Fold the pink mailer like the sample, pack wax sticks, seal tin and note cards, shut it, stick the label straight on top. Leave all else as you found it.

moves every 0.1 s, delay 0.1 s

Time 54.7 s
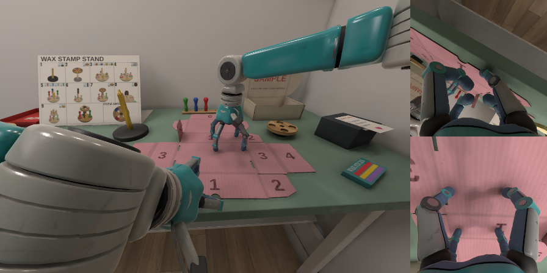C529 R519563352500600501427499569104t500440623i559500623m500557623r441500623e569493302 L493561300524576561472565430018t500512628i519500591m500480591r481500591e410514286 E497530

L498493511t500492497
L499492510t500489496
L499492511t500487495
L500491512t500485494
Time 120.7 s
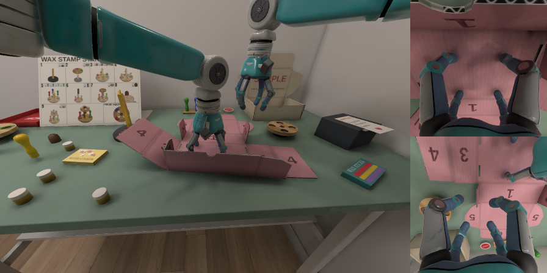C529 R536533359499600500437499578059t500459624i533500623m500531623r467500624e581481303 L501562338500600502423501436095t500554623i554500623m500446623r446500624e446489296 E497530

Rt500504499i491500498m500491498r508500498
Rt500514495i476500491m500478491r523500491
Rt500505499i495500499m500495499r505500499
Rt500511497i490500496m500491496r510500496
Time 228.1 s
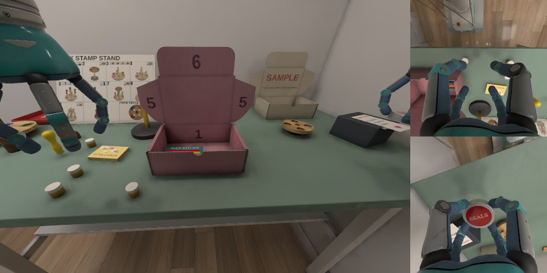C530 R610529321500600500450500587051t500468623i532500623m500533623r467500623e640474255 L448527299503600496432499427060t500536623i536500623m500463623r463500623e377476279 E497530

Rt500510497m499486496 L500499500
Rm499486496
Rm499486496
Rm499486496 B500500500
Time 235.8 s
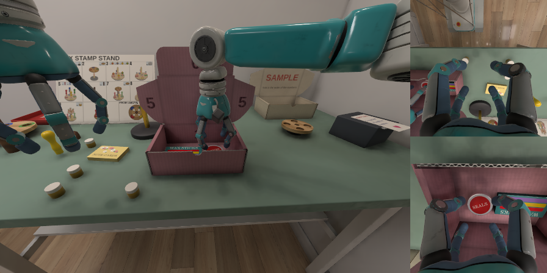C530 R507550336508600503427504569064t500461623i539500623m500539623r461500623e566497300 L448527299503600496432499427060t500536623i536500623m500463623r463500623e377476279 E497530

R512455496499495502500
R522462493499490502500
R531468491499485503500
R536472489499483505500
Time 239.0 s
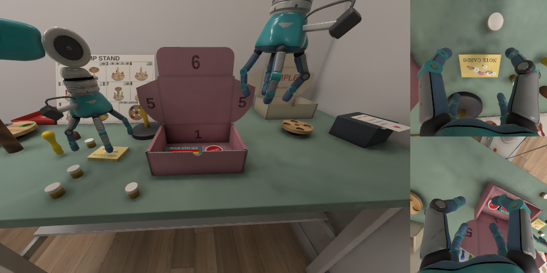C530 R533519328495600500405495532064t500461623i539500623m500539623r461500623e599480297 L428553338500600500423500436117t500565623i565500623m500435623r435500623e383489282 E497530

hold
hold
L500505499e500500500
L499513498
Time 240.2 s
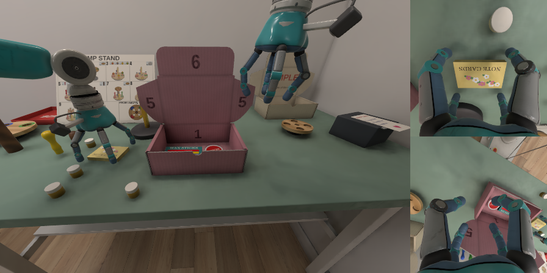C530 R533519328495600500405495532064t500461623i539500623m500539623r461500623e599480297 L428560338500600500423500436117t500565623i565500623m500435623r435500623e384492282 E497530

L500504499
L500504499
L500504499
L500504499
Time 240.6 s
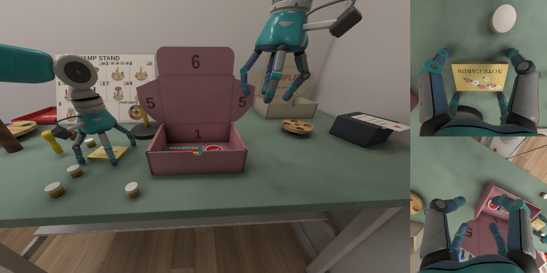C530 R533519328495600500405495532064t500461623i539500623m500539623r461500623e599480297 L428563338500600500423500437117t500565623i565500623m500435623r435500623e385493282 E497530

L500498499
L500498499
hold
hold
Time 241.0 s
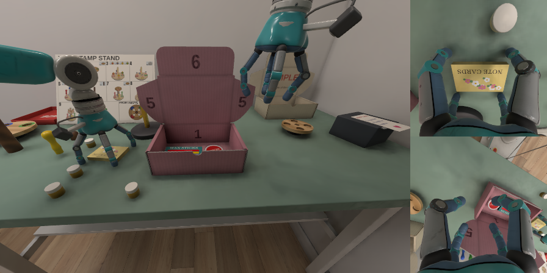C530 R533519328495600500405495532064t500461623i539500623m500539623r461500623e599480297 L428563338500600500423500436117t500565623i565500623m500435623r434500623e385494282 E497530

hold
hold
hold
L500497499
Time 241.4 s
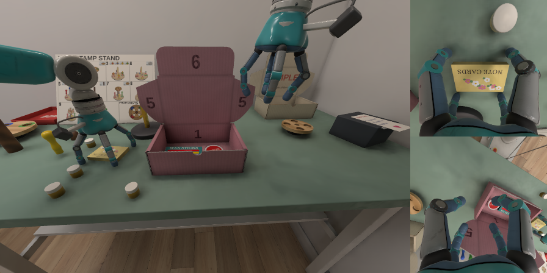C530 R533519328495600500405495532064t500461623i539500623m500539623r461500623e599480297 L428563338500600500423500436117t500565623i565500623m500435623r434500623e385494282 E497530

L500496499
hold
hold
L500498499
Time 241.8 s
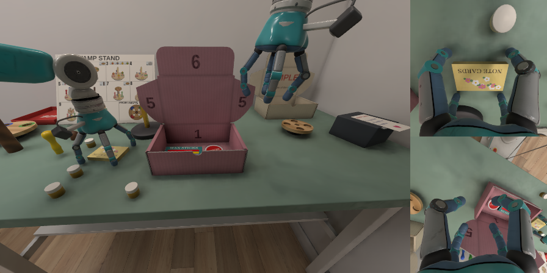C530 R533519328495600500405495532064t500461623i539500623m500539623r461500623e599480297 L428562338500600500423500436117t500565623i565500623m500435623r434500623e385493282 E497530

hold
Lt500495500i496500500m500504500r504500500
Lt500494500i495500500m500505500
Li495500500m500505500r504500500
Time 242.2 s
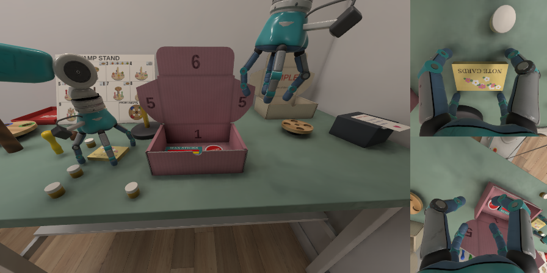C530 R533519328495600500405495532064t500461623i539500623m500539623r461500623e599480297 L428562338500600500423500436113t500563623i563500623m500437623r436500623e384493282 E497530

Li495500500m500505500r504500500
Lt500499500i495500500m500505500r504500500
Lt500499500i495500500m500505500r504500500
Lt500498500i495500500m500505500r504500500
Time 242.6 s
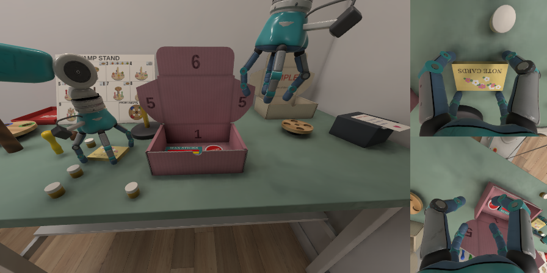C530 R533519328495600500405495532064t500461623i539500623m500539623r461500623e599480297 L428562338500600500423500436103t500559623i557500623m500443623r441500623e384493282 E497530

Lt500497500i495500500m500505500r504500500
Lt500496500i495500500m500505500r505500500
Lt500496500i495500500m500505500r505500500
Lt500496500i495500500m500505500r505500500
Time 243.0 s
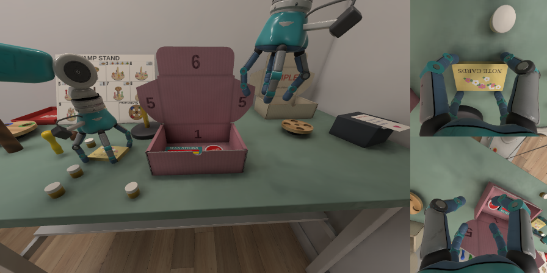C530 R533519328495600500405495532064t500461623i539500623m500539623r461500623e599480297 L428562338500600500423500436095t500556623i552500623m500448623r445500623e384493282 E497530

Lt500497500i495500500m500505500r505500500
Lt500497500i499500500m500505500r505500500
Lt500496500m500499500r505500500
Lt500496500m500499500r505500500
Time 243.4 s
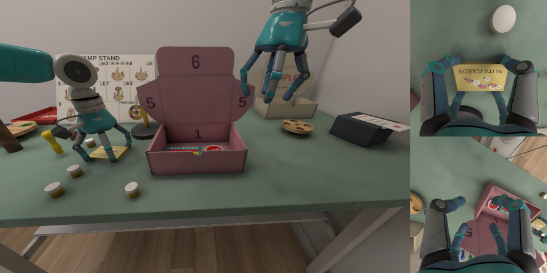C530 R533519328495600500405495532064t500461623i539500623m500539623r461500623e599480297 L428562338500600500423500436087t500552623i549500623m500452623r452500623e384493282 E497530

Lt500501500r501500500
Lt500498500i493500500m500508500r505500500
Lt500493499i488500499m500514499r511500499
Lt500489499i484500498m500517498r515500498
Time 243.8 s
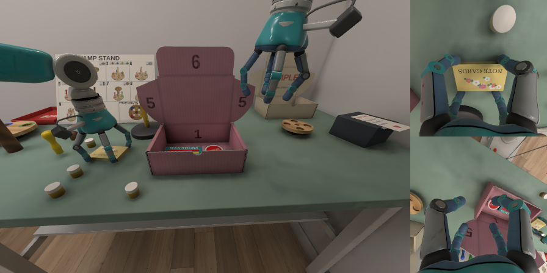C530 R533519328495600500405495532064t500461623i539500623m500539623r461500623e599480297 L428562338500600500423500436085t500551623i548500623m500452623r453500623e384493282 E497530

Li485500499
Lt500491500
hold
Lm500514499
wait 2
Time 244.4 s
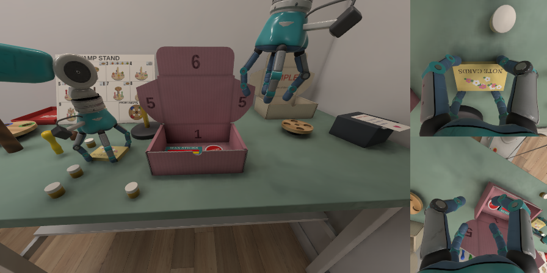C530 R533519328495600500405495532064t500461623i539500623m500539623r461500623e599480297 L428562338500600500423500436082t500549623i547500623m500453623r455500623e384493282 E497530

L500492499
L500485499
L500474500
L500464500
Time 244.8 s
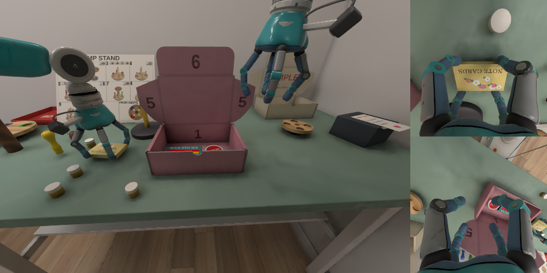C530 R533519328495600500405495532064t500461623i539500623m500539623r461500623e599480297 L428558338500600500423500436082t500549623i547500623m500453623r455500623e384492282 E497530

L500454499
L502450499
L510458499
L521469499500499500500
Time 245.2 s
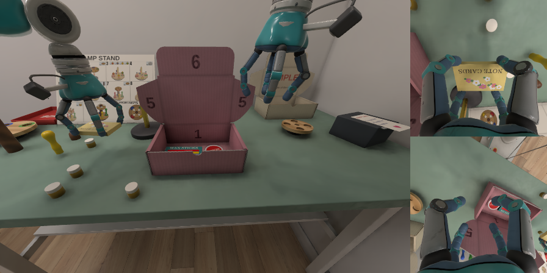C530 R533519328495600500405495532064t500461623i539500623m500539623r461500623e599480297 L428541338500600500423500436082t500549623i547500623m500453623r455500623e382483282 E497530

L535483499500498500500
L546494500500497500500e529498519
L551499499500497500500e534500520
L552499499500497500500e534502517
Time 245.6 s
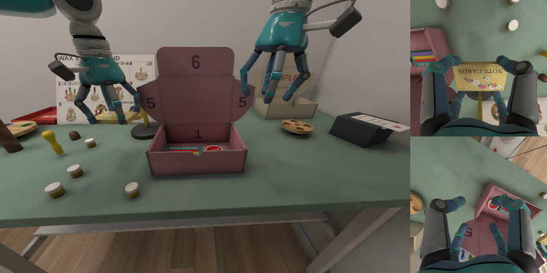C530 R533519328495600500405495532064t500461623i539500623m500539623r461500623e599480297 L443534338500600500425500434082t500549623i547500623m500453623r455500623e390480288 E497530

L551499498500497500500e538503517
L551499499500496500500e540502515
L551499499500496500500
L549499498500497500500
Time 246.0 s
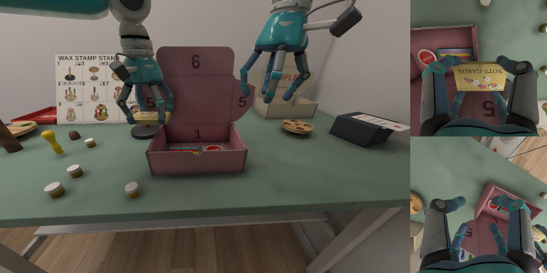C530 R533519328495600500405495532064t500461623i539500623m500539623r461500623e599480297 L468534337500600500429500430082t500549623i547500623m500453623r455500623e406481295 E497530

L540499498500498500500
L528499499
L514498499501499499500
L505498499
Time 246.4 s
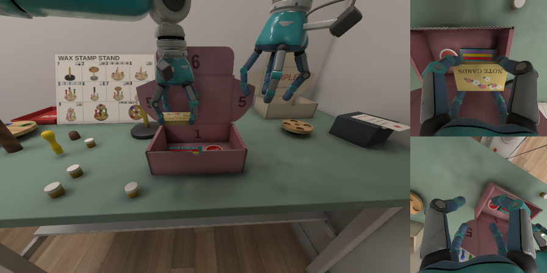C530 R533519328495600500405495532064t500461623i539500623m500539623r461500623e599480297 L483534337500600500431500428082t500549623i547500623m500453623r455500623e422482298 E497530

hold
hold
L499506499
L499515499500500501500i486499499m501514499r513499499
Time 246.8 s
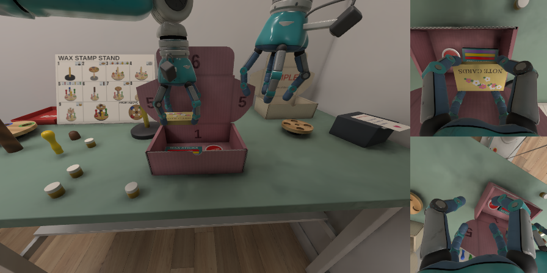C530 R533519328495600500405495532064t500461623i539500623m500539623r461500623e599480297 L484534337501600500431501428082t500549623i547500623m500453623r455500623e422482298 E497530

L499524499i486499499m501514499r513499499
L500530499i486499499m501514499r513499499
L500531498i486499499m501514499r513499499
L500528498i486499499m501515499r513499499
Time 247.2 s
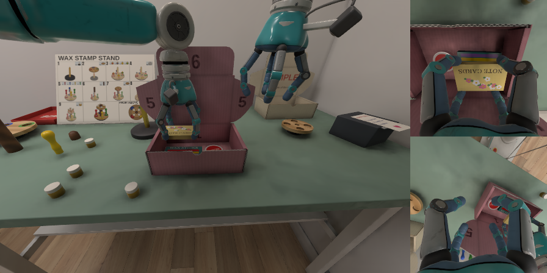C530 R533519328495600500405495532064t500461623i539500623m500539623r461500623e599480297 L484546337500600500431500428082t500549623i547500623m500453623r455500623e423487297 E497530

L500521499500500500500i486499499m501515499r513499499
L500515499i485499498m501514498r513499498
L500507499i485499498m501514498r513499498e502501500
Li485499498m501514498r513499498
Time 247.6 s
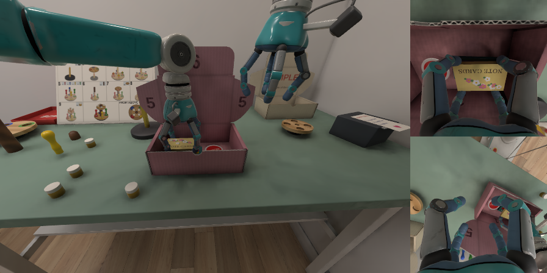C530 R533519328495600500405495532064t500461623i539500623m500539623r461500623e599480297 L484554337499600500431500428082t500549623i547500623m500453623r455500623e424493296 E497530

Li486499499m502514499r513499499
Li486499499m502514499r513499499
Li486499499m502514499r513499499
L500501499i486499498m502515498r513499498
L500503499i486499498m502515498r513499498
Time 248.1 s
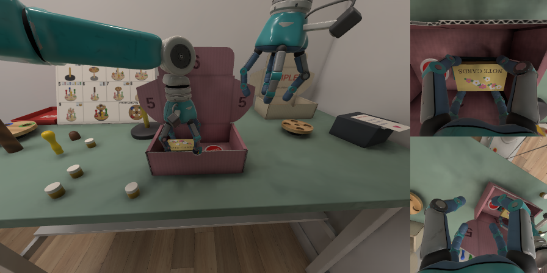C530 R533519328495600500405495532064t500461623i539500623m500539623r461500623e599480297 L484555337500600500431500428082t500549623i547500623m500453623r455500623e424492296 E497530

L500504499i486499498m502514498r513499498
L500504499i486499499m502514499r513499499
L500504499i486499499m502514499r513499499
L500504499i486499499m502514499r513499499
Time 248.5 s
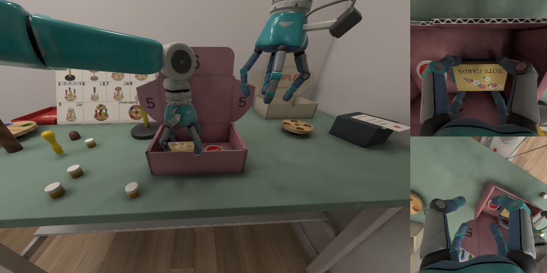C530 R533519328495600500405495532064t500461623i539500623m500539623r461500623e599480297 L483558337500600500431500428082t500549623i547500623m500453623r455500623e425494296 E497530

L500498499i486499499m502514499r513499499
Li486499499m502514499r513499499
Li486499499m502514499r513499499
Li486499499m502514499r513499499
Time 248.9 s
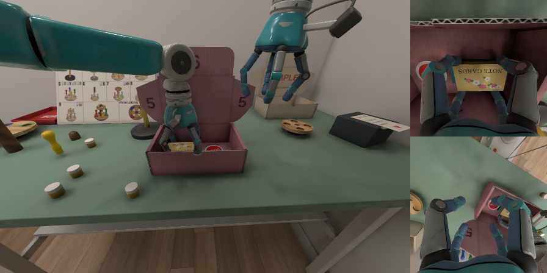C530 R533519328495600500405495532064t500461623i539500623m500539623r461500623e599480297 L483558337500600500431500428082t500549623i547500623m500453623r455500623e425494295 E497530

Li486499499m502514499r513499499
Li486499498m502515498r513499498
Lt500493500i488499499m502512499r511499499
Lt500497500i495500500m501505500r505500500
Lt500501500i501500500m500499500r499500500
Lt500502500i502500500m500498500r498500500
Lt500503500i503500500m500497500r497500500
Lt500504500i504500500m500496500r496500500
Lt500505500i505500500m500494500r493500500
Lt500502500m500496500
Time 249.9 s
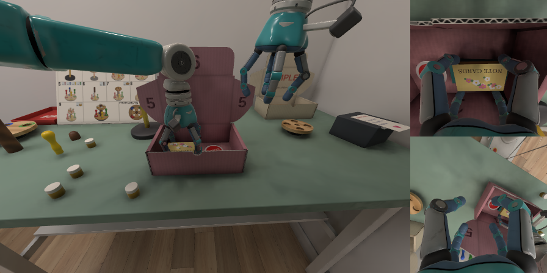C530 R533519328495600500405495532064t500461623i539500623m500539623r461500623e599480297 L483558337500600500431500428090t500553623i551500623m500450623r451500624e425494296 E497530

Li502500500
Lt500499500
hold
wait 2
L500494499
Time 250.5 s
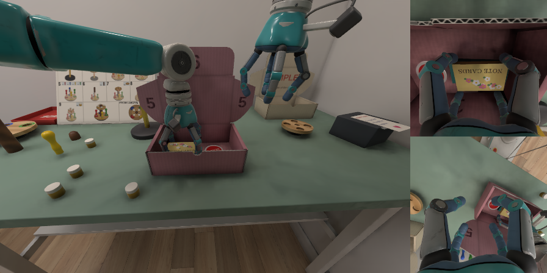C530 R533519328495600500405495532064t500461623i539500623m500539623r461500623e599480297 L483558337500600500431500428095t500554623i554500623m500446623r446500623e425494296 E497530

L500487499
L500478500
L500471500
L499463499
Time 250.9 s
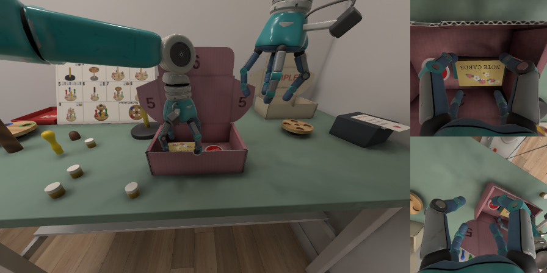C530 R533519328495600500405495532064t500461623i539500623m500539623r461500623e599480297 L484555337500600500431500428095t500554623i554500623m500446623r446500623e424492296 E497530

L497459497500502499500
L490463494500507499500
L483471491500512499500
L478476489500515498500
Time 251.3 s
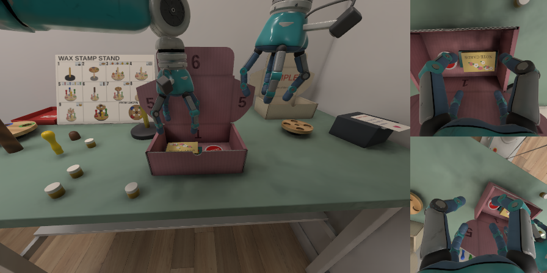C530 R533519328495600500405495532064t500461623i539500623m500539623r461500623e599480297 L482538336500600500428500431095t500554623i554500623m500446623r446500623e420484297 E497530

L475479487500516498500
L474481486501517498500e467488492
L476482486501517498500e469488491
L481485489500513498500e477494492
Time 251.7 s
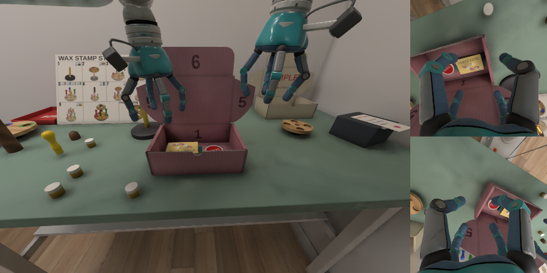C530 R533519328495600500405495532064t500461623i539500623m500539623r461500623e599480297 L473529332503600500415503447095t500554623i554500623m500446623r446500623e406479295 E497530

L486489492500509499500
L493493496
hold
hold
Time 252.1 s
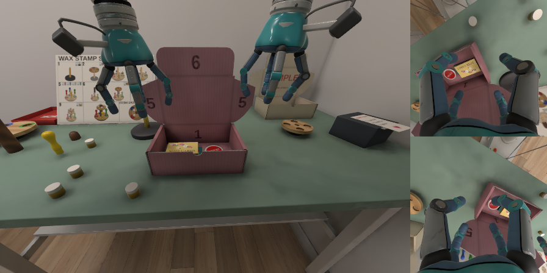C530 R533519328495600500405495532064t500461623i539500623m500539623r461500623e599480297 L465524328505600500407505463095t500554623i554500623m500446623r446500623e399477292 E497530

R500494502500496500500t500504500i496500500m500496500r504500500 L497493502500503500500t500495500i495500500m500504500r503500500
R500488505501491501500t500512500i488500500m500488500r512500500 L494486504500508499500t500488500i487500500m500512500r511500500
R500482509501487502500t500507500i494500500m500493500r506500500 L490479507501512499500
R501478512501484502500t500504499i493500499m500493499r507500499 L488473510501515498500t500492500i488500500m500512500r511500500
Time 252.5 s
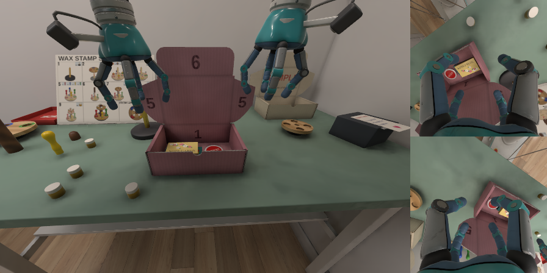C530 R533518329495600500404495528060t500463623i537500623m500537623r463500623e598479297 L464522328505600500406505467091t500552623i552500623m500448623r447500623e398476292 E497530

R501477513502482502500t500503500i497500500m500497500r503500500 L486470512501516498500t500496500i488500500m500512500r512500500
R500480513502481502500t500502500i497500500m500497500 L486472511502517498500t500496500i488500500m500512500r512500500
R500488513502481503500t500505499i493500498m500493498r507500498 L490480511502517498500t500489500i488500500m500512500r512500500
R501495514503482503500t500501500i499500500m500499500r501500500 L494488512502517497500t500488500i495500500m500506500
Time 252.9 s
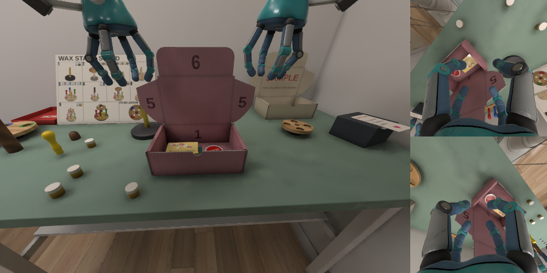C530 R533509335491600500400491500044t500471623i529500623m500529623r471500623e596475298 L458510334508600500401508492063t500541623i535500623m500464623r463500624e396471291 E497530

R501500515503482504500t500504499i494500499m500494499r505500499 L497495513503517497500t500489500i495500500m500506500r506500500
R501501515503482504500t500500501i501500501m500501501r499500501 L498500513503516497500r505500500
R501502514503482504500t500502499i497500499m500497499r503500499 L498502512503516497500t500497499i495500499m500506499r506500499
R500502514503482504500t500499501i502500501m500502501r498500501 L499501512503517497500t500494498i489500497m500511497r511500497
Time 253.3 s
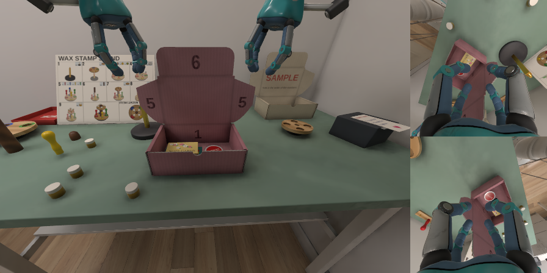C530 R533508342486599500405486472036t500475622i524500622m500524622r475500622e595475299 L456508340513599501402512517042t500528623i528500623m500472623r472500624e397471291 E497530

R500502514503481503500 L499501512503517496500t500499500i499500500m500499500r501500500
R501501514503481503500r498500501 L498501513503516496500i502500501m500497501r497500501
R500500514503482504500 L498502513503516497500m500495501r495500501
R500501513503483504500 L499501512503517497500
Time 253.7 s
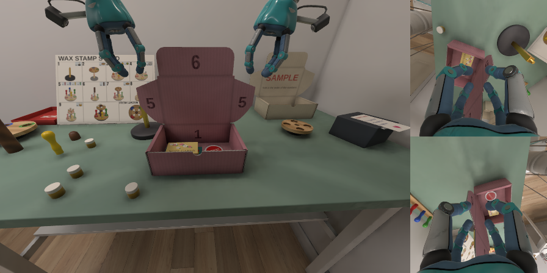C530 R534510349481598500417483446039t500474623i526500623m500526623r474500623e593476299 L456509346518598501410516542036t500525623i524500622m500476623r476500623e399472292 E497530

R501501511503486503500 L499501512503517497500r499500500
R501500508502490502500 L499501512503515497500i501500500
R500499503501494501500 L499500509502512497500
L499499506502509498500
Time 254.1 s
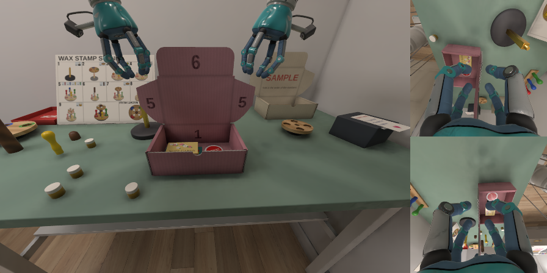C530 R534510354476597498431482430039t500473623i526500623m500526623r474500623e590477300 L455510351522597500424518563039t500526623i526500623m500474623r474500623e402474294 E497530

L500499502501505499500
hold
hold
hold
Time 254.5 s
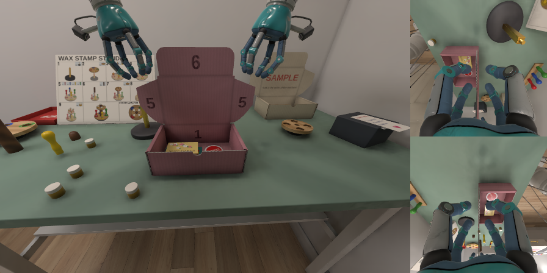C530 R534510354476597498433482428039t500473623i526500623m500526623r474500623e590477300 L455510353524597499430518569039t500526623i526500623m500474623r474500623e404474294 E497530

hold
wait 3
R499504498 L501504499
R497511498 L503510498501499500500
R494519499501500500500 L506518497501498500500e497507499
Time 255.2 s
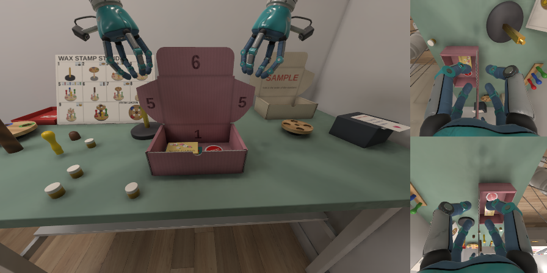C530 R534511354476597498433482428039t500473623i526500623m500526623r474500623e590477300 L455511353524597499430518569039t500526623i526500623m500474623r474500623e404474294 E497530

R493523499 L507523497501497500500
R495520499501499500500 L506520497501497500500
R496513499 L505514497
R498506498501500500500 L503506498
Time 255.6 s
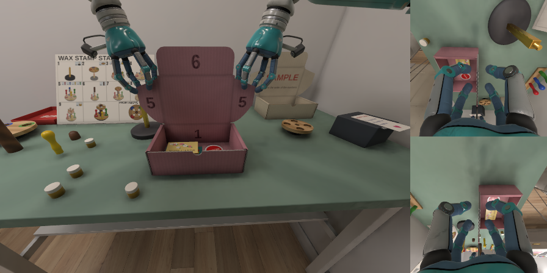C530 R531519354476597499433483428039t500473623i526500623m500526623r474500623e590482300 L458519353524597501428518567039t500526623i526500623m500474623r474500623e403478294 E497530

hold
L500498499
hold
Rt500505500i496500500m500496500r504500500 Lt500496500i496500500m500504500r504500500
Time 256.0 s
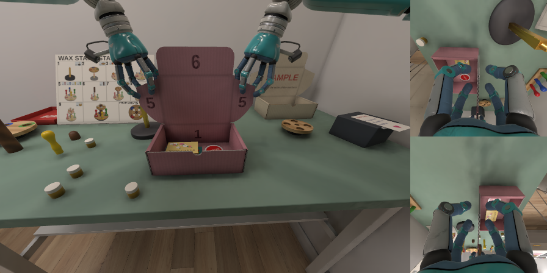C530 R531522354476597500433483427039t500473623i526500623m500526623r474500623e590484300 L459522352524597501427517567039t500526623i526500623m500474623r474500623e403479294 E497530

Ri495500500m500495500 Lt500495500i495500500m500505500r505500500
Rt500506500i495500500m500495500r505500500 Lt500495500i495500500r505500500
Rt500506500i495500500m500495500r505500500 Lt500495500i495500500m500505500r505500500
Rt500505500i495500500m500495500r505500500 Lt500495500i495500500m500505500r505500500
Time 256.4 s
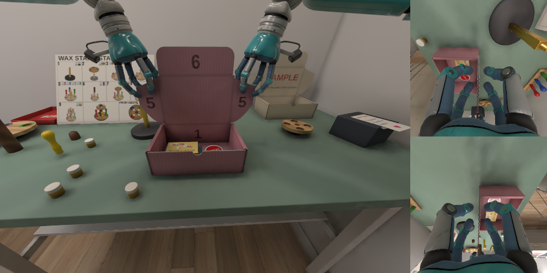C530 R531522354476597500433483428029t500479623i522500623m500521623r478500623e590483300 L459522352524597501427517567030t500521623i522500623m500478623r478500623e403479294 E497530

Rt500506500i495500500m500495500r505500500 Lt500495500i495500500m500505500r505500500
R500499499t500506500i495500500m500495500r505500500 Lt500495500i495500500m500505500r505500500
Rt500506500i495500500m500494500r505500500 Lt500495500i495500500m500505500r505500500
Rt500506500i494500500m500494500r505500500 Lt500495500i495500500m500505500r506500500
